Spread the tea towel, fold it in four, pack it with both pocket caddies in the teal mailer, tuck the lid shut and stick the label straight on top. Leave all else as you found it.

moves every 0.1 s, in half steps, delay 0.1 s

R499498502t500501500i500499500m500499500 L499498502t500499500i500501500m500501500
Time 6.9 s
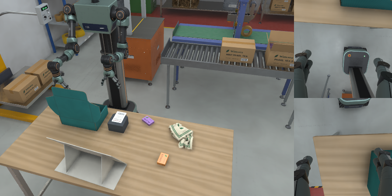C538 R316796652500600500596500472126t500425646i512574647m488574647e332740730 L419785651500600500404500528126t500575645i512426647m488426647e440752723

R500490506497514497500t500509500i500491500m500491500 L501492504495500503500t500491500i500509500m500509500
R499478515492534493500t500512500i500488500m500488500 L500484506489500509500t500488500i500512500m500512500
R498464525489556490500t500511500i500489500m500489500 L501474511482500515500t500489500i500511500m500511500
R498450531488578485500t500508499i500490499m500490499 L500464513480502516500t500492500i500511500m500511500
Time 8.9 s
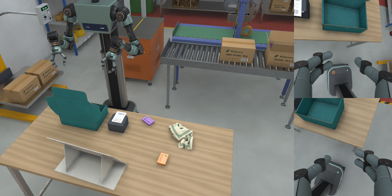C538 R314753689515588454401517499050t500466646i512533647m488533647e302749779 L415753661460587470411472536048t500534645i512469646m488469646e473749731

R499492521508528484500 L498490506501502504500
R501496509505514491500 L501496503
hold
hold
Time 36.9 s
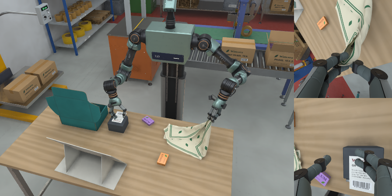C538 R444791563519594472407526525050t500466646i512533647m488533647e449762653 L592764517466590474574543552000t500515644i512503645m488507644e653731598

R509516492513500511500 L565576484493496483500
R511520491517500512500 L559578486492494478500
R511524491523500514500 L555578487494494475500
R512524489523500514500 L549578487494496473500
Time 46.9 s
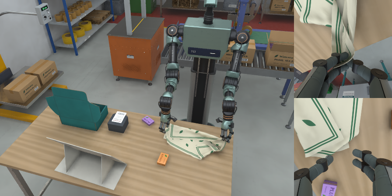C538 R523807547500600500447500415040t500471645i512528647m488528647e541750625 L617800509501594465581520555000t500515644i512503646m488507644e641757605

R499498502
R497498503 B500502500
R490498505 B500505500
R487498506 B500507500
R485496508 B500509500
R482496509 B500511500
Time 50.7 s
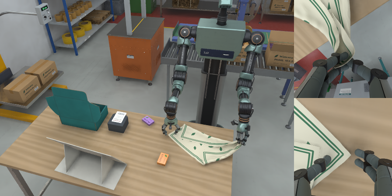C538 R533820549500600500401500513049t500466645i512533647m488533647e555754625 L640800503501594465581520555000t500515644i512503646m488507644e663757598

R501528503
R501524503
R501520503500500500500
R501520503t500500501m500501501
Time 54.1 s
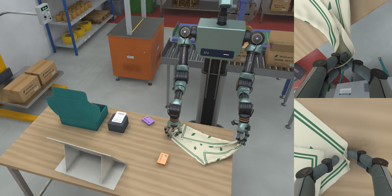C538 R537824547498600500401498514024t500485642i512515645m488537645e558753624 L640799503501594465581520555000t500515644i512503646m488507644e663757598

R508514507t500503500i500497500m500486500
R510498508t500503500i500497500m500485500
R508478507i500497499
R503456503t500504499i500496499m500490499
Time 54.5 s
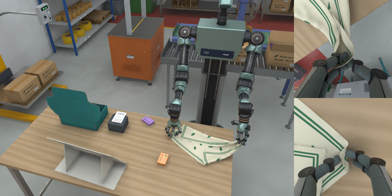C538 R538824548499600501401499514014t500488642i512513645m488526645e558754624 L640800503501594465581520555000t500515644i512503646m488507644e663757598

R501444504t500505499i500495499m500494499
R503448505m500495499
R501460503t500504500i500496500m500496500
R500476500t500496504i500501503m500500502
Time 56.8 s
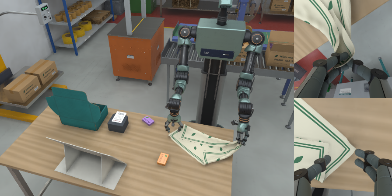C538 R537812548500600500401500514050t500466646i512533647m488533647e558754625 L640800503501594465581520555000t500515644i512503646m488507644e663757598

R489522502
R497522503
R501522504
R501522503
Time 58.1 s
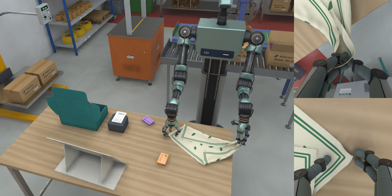C538 R534824548500600500401500514050t500466645i512533647m488533647e555753624 L640800503501594465581520555000t500515644i512503646m488507644e663757598

R508504503
R508504503t500505500i500495500m500495500
R508504503t500505500i500495500m500495500
R508504503t500505500i500495500m500495500
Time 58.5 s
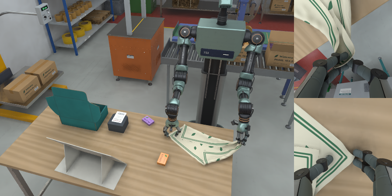C538 R535824548500600500401500514040t500471645i512528647m488528647e556753624 L640800503501594465581520555000t500515644i512503646m488507644e663757598

R506504502t500505500i500495500m500495500
R506504502t500505500i500495500m500495500
R506504502i500495500m500495500
R505504504t500504500i500495500m500495500
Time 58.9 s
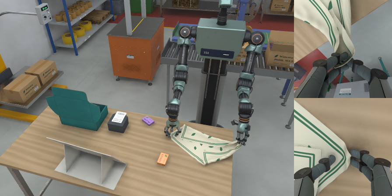C538 R536824548500600500401500514028t500477645i512522647m488522646e556753624 L640799503501594465581520555000t500515644i512503646m488507644e663757598

R505504504t500504500i500495500m500495500
R507504504t500504500i500495500m500495500
R507504504t500504500i500495500m500495500
R505504504t500504500i500495500m500495500
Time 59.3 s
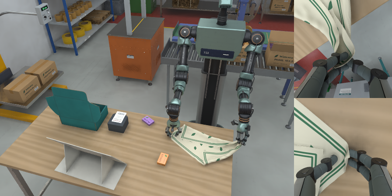C538 R537824548500600500401500514020t500481645i512517647m488517646e557754624 L640800503501594465581520555000t500515644i512503646m488507644e663757598

R505504504t500504500i500495500m500495500
R505504504i500495500m500495500
R505504504t500504500i500495500m500495500
R505504504i500495500m500495500
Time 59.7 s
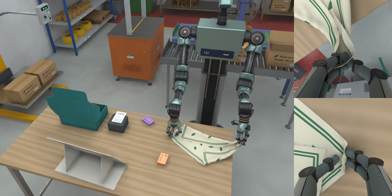C538 R538824547500600500401500514011t500484645i512512647m488512646e558754624 L640799503501594465581520555000t500515644i512503646m488507644e663757598

R505504504t500503501i500495500m500495500
Rt500503501i500495500m500495500
Rt500504501i500495500m500495500
Rt500504500i500495500m500495500
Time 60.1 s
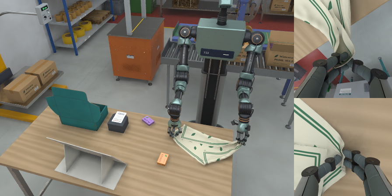C538 R539824547500600500401500514002t500488645i512507647m488507647e558754624 L640799503501594465581520555000t500515644i512503646m488507644e663757598

Rt500501500i500494500m500495500
Rt500503499i500497499m500498499
Rt500508497i500494497m500494497
R501502504t500513494i500491495m500491495
R501486504t500514494i500490495m500490495
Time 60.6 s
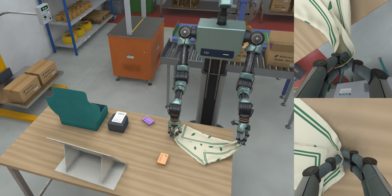C538 R539823547500600499401501514000t500488646i512504647m488505647e558754624 L640799503501594465581520555000t500515644i512503646m488507644e663757598

R501466504
R501448503
R501442504
R501448503
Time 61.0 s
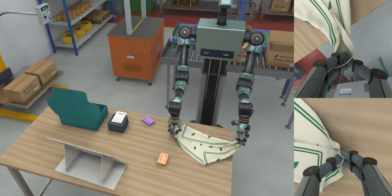C538 R539816548500600500401500514000t500489646i512503646m488504647e559755625 L639800503501594465581520555000t500515644i512503646m488507644e663757598

R501462503
R500478500
hold
hold
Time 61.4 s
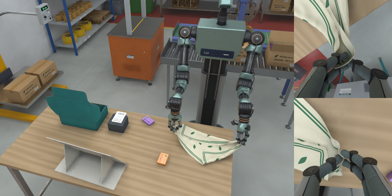C538 R539810548500600500401500514000t500489646i512503646m488504647e559754625 L640800503501594465581520555000t500515644i512503646m488507644e663757598

hold
hold
hold
R496470507492496499500 L505478510504484512500
R492438512482494498500 L510456520508464526500
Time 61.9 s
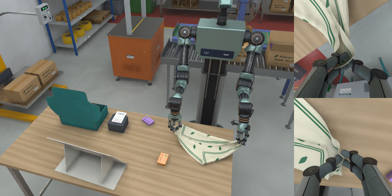C538 R539809548500600499401500513000t500489646i512503646m488504647e559754625 L639799503500594466580520557000t500515644i512503646m488507644e663757598

R487410519473492497500 L515436530511446537500
R486394523468490495500 L519424538514436547500
R484384522465490497500 L521414539516430552500
R485384520465490497500 L519410536516428552500
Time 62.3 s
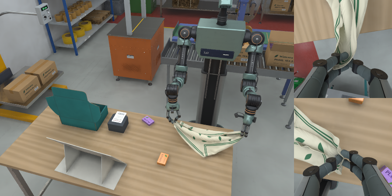C538 R536789551503598478400505506000t500490645i512503646m488504647e556759634 L642785510485594471541533585000t500515644i512503646m488507644e671758598

R488390517470492501500 L515410530513424549500
R489396515475492504500 L512408527513420544500
R492398512477492505500 L512404527511420542500
R492400512477494505500 L511402525511420542500
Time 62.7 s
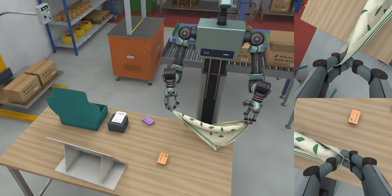C538 R533765554504591458400504499000t500490645i512502646m488504647e547760640 L645765516470589466478528593000t500515644i512503646m488507644e684758597

R492406512477494505500 L509406524509424541500
R492418512481494506500 L508416522509432537500
R495436509486496504500 L505436516507448528500
R496458505491498503500 L503456509506466521500
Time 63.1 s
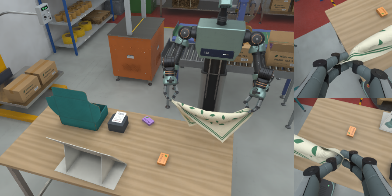C538 R532746555502583445400499494000t500490645i512502646m488504647e537757641 L647746520467583455428509569000t500515644i512503646m488507644e690757595

R497478503 L503478505502482511500
R499492502498500499500 L503492503
R501496503
hold
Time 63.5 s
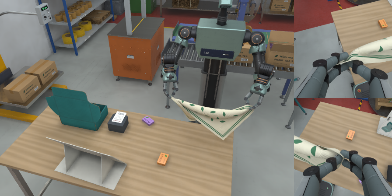C538 R531742555502582442400498494000t500490645i512502646m488504647e534755640 L647742521467581452420503560000t500515644i512503646m488507644e692755594

hold
hold
L502500501
L504500501
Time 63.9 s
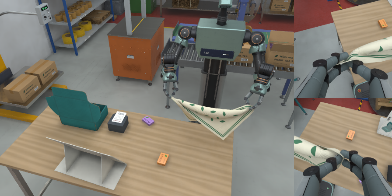C538 R531742556502582442400498494000t500490645i512502646m488504647e534755641 L647742521467581452420503561000t500515644i512503646m488507644e692755593

hold
hold
hold
hold
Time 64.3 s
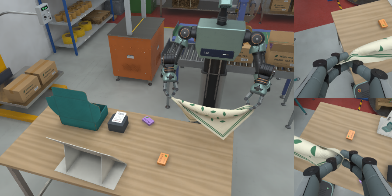C538 R531742556502582442400498494000t500490645i512502646m488504647e534755641 L648743521467581452420503561000t500515644i512503646m488507644e692755594

hold
hold
hold
hold
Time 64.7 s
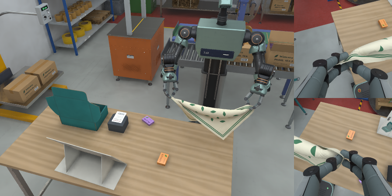C538 R531742556502582442400498494000t500490645i512502646m488504647e534755641 L648743521467581452420503561000t500515644i512503646m488507644e692755594

hold
hold
hold
hold
B506494500
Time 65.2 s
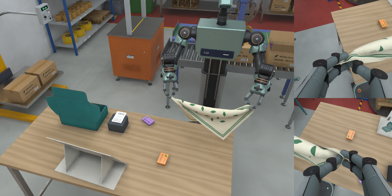C538 R531742556502582442400498494000t500490645i512502646m488504647e534755641 L648743521467581452420503561000t500515644i512503646m488507644e692755594

B517484500
B529473500
B537465500
B540462499
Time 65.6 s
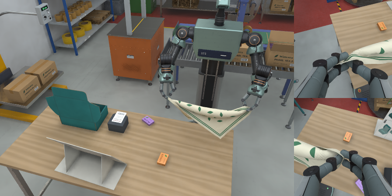C538 R523742550502581442400498494000t500490645i512502646m488504647e526755636 L639742516466581452420503561000t500515644i512503646m488507644e684755589

B539463499
B532469500
B522478500
B511490500
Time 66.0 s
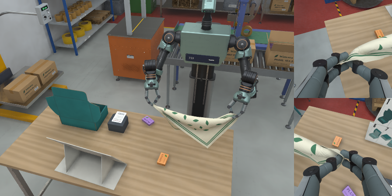C538 R500743538502582442400499494000t500490645i512502646m488504647e503755624 L616743503467582452421503561000t500515644i512503646m488507644e663755577

hold
hold
hold
hold
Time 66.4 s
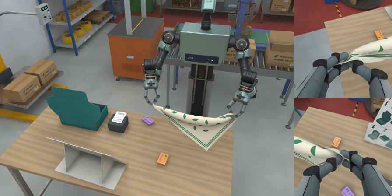C538 R502742539502581442400498494000t500490645i512502646m488504647e503755623 L618742504467581452421503561000t500515644i512503646m488507644e663755576

hold
hold
hold
hold
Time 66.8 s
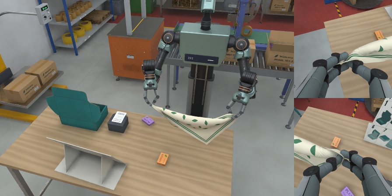C538 R500743538502582442400498494000t500490645i512502646m488504647e503755623 L617743503467581452421503561000t500515644i512503646m488507644e662755576

hold
hold
hold
R499500504501498498500 L499500504502500501500
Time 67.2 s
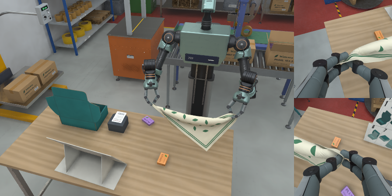C538 R501742538502582442400498494000t500490645i512502646m488504647e503755623 L617743503467581452421503561000t500515644i512503646m488507644e662755576

R494502517506492494500 L498502525510504508500
R487508533515486488500 L496506549520506515500
R483512551518482483500 L492512573526506517500
R479514563521480482500 L489516589530506517500
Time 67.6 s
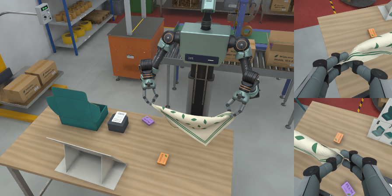C538 R499745544513586451401507485000t500490645i512502646m488504647e490750630 L616745513458583464423488563000t500515644i512503646m488507644e670754578

R476516566523478482500 L487516595535506516500
R476518566526476479500 L488518593541508516500
R479518563527474477500 L488520591544512515500
R480518561526474479500 L489520589542512514500
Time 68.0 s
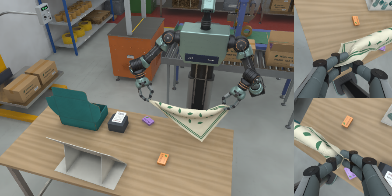C538 R494748557530590468406522473000t500490645i512502646m488504646e478742640 L613748531449585486428466561000t500515644i512503646m488507644e678754582

R479518563525476483500 L490520592540510512500
R478516566522476486500 L489518595537510510500
R480516567515480492500 L487516595529506508500
R481520561511484499500 L488520591522502503500
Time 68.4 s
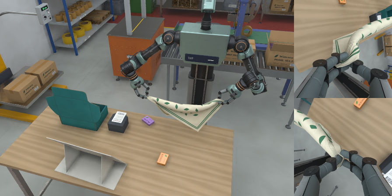C538 R490752571545589490416538462000t500490645i512502646m488504646e471734648 L610752551442580514436444553000t500515644i512503646m488507644e684755589

R483532543509488503500 L488532572516498501500
R484544516505490504500 L489544545512498502500
R489550475498498506500 L494550498501494498500
R498552444489504509500 L499552460489490494500
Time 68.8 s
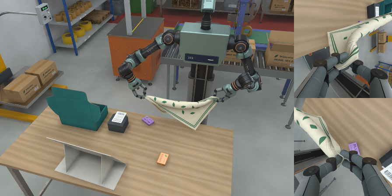C538 R486760577544590498418539457000t500490645i512502646m488504646e469732654 L607760564440577521436438546000t500515644i512503646m488507644e682760602

R503550429486508510500 L500552445485490493500
R500550430484508509500 L499552447484490490500
R500550432484508509500 L500552449480488489500
R499550434484508511500 L499550453479488487500
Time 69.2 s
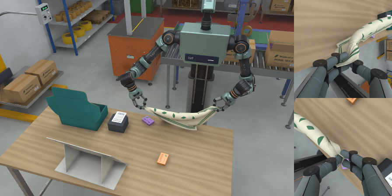C538 R485772562538591486414530458000t500490645i512502646m488504646e479744644 L607772552444583508429447547000t500515644i512503646m488507644e673764607

R501552435484508511500 L499550453477488486500
R500552437484508511500 L500552451477488486500
R500556437482510509500 L500556449477486488500
R500558439481510506500 L500558451476486490500
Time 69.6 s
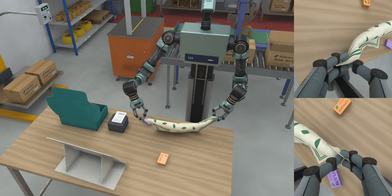C538 R485784547530592474410518461000t500490645i512502646m488504646e490751636 L606784541453587490420462547000t500515644i512503646m488507644e661767612

R501562441479508506500 L498562451475488492500
R500560443480506504500 L498560451477490492500
R500562443482506504500 L498562449479490495500
R501564441484506505500 L499564447479490495500
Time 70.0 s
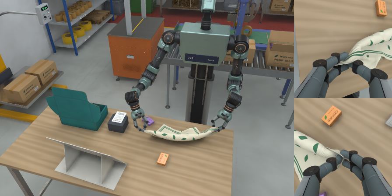C538 R485797534526588460408511464000t500490645i512502646m488504647e498755632 L606797529459587472415475546000t500515644i512503646m488507644e653768618

R500564443484504503500 L501566448480492496500
R500562449487504502500 L500562449484494497500
R499550460489504502500 L500552458486494497500
R501536471491504501500 L499536470488494498500
